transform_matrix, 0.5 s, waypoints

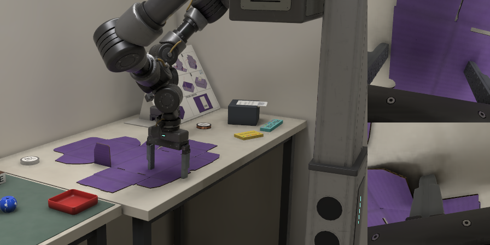R 497 -220 12, 0 -1 -100, -16 -99 1, 0. L 348 60 13, 2 0 -100, 99 -17 2, 107. Base. Camera -333 1409 540, 41 -88 -25, -91 -42 0
right matrix: 0.987 -0.161 -0.002 0.497 -0.161 -0.987 -0.006 -0.220 -0.001 0.007 -1.000 0.012; gripper: 0.000
left matrix: 0.165 0.986 0.023 0.348 0.986 -0.165 -0.004 0.060 0.000 0.024 -1.000 0.013; gripper: 0.107
base: 0.000 0.000 0.000

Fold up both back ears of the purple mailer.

right matrix: 0.987 -0.162 -0.002 0.501 -0.162 -0.987 -0.004 -0.206 -0.001 0.005 -1.000 0.021
left matrix: 0.165 0.986 0.016 0.348 0.986 -0.165 -0.005 0.060 -0.002 0.017 -1.000 0.006
